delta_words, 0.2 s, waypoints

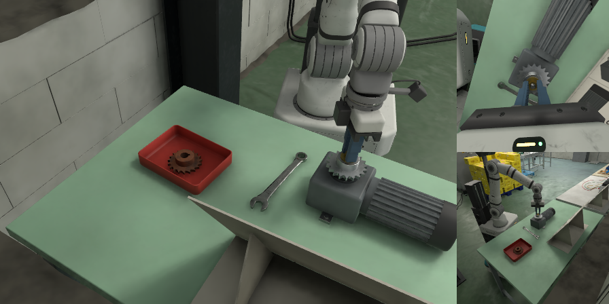R 245 547 606, 0 100 0, 4 0 -100, 16. Camera 686, 1 67 74, 100 -1 0

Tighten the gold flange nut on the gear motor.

R away 1 cw 2 close 16
